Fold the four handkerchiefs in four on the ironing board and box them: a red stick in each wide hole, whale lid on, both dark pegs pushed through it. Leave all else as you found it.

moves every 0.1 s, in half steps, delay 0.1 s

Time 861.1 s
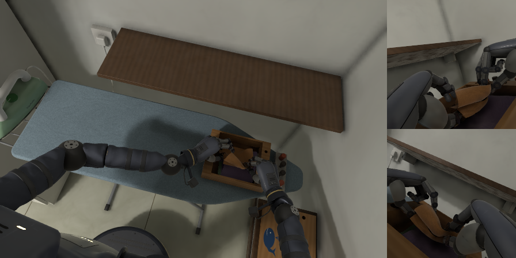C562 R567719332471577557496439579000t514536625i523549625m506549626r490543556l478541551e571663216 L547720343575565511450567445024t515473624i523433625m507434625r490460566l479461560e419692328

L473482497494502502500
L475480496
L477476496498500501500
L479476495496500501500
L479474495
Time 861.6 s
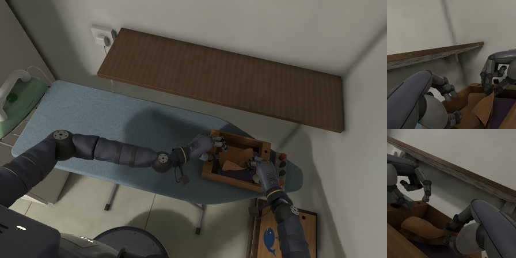C562 R567719332471577557496439579000t514536625i523549625m506549626r490543556l478541551e571663216 L540714342574567508449564443024t515473624i523433625m507434625r490460566l479461560e413687334

L477476496497500499500e477492513
L477478496497500499500e477488513
L474480495e482464522
L476480492e489436528
L476480492e493420528
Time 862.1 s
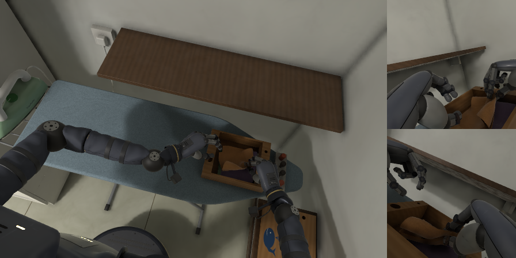C562 R567719332471577557496439579000t514536625i523549625m506549626r490543556l478541551e571663216 L533708340574567507449563442024t515473624i523433625m507434625r490460566l479461560e408678339

L475480490e498410524
L473484491e504404518
L473484491e516394509
L475486490e519400499
L478488493e519414493
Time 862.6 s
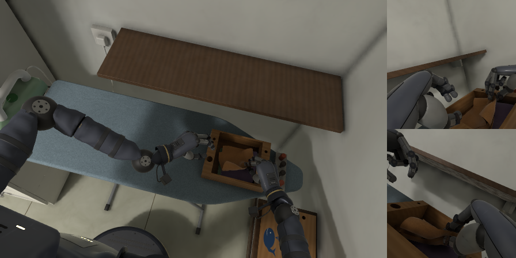C562 R567719332471577557496439579000t514536625i523549625m506549626r490543556l478541551e571663216 L526704338574566508449564442024t515473624i523433625m507434625r490460566l479461560e410653343

R500498500502500499500 L483492496e511444494
L486494497e497476499
Le493496503
L496498501
hold
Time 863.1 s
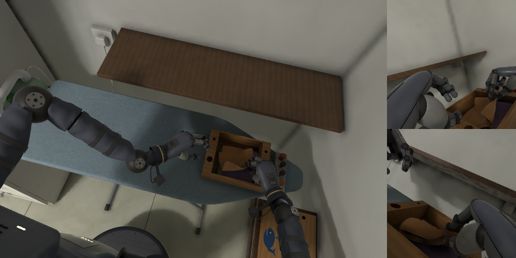C562 R567719332471576558496439579000t514536625i523549625m506549626r490543556l478541551e571663216 L523702337574567507449563442024t515473624i523433625m507434625r490460566l479461560e410645342

R499502498
hold
hold
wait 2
R500500496504502499500
R501500491507504497500
